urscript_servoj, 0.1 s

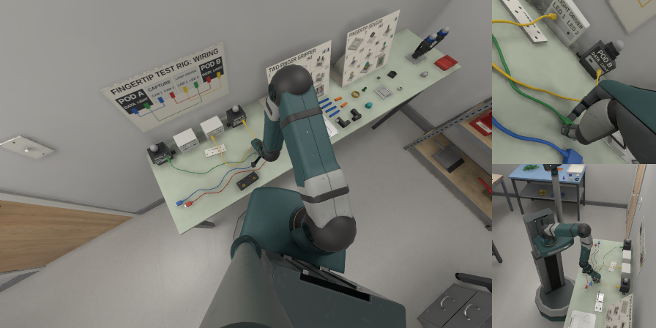R joints -33 62 125 -44 -11, 413 241 15, 8 -9 -99, 74 67 0, 1, tips 15 36 124, 16 60 126, 7 43 72. Torso joints 788. Base. Camera -6 188 894, 35 10 -93, 27 -96 0
servoj([-0.5785, 1.0757, 2.1804, -0.7717, -0.1926])
rq_move(253)
set_thumb([0.015, 0.036, 0.124])
set_index([0.016, 0.060, 0.126])
set_middle([0.007, 0.043, 0.072])
set_torso([0.788])
set_base([0.000, 0.000, 0.0000])

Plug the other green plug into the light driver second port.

servoj([-0.5868, 1.0822, 2.1816, -0.7882, -0.2936])
rq_move(255)
set_thumb([0.016, 0.042, 0.122])
set_index([0.017, 0.053, 0.124])
set_middle([0.007, 0.043, 0.070])
